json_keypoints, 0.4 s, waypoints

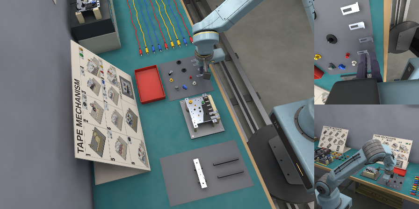R 410 -298 31, 0 0 -100, -100 -4 0, 8. Camera 622 276 791, 0 -52 -85, -97 19 -12
{"arm": {"points": [410.9, -297.9, 151.2, 424.5, -297.4, 31.2, 396.5, -298.6, 31.3]}}

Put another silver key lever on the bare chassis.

{"arm": {"points": [410.9, -298.0, 140.9, 425.1, -297.5, 20.8, 396.1, -298.7, 20.9]}}
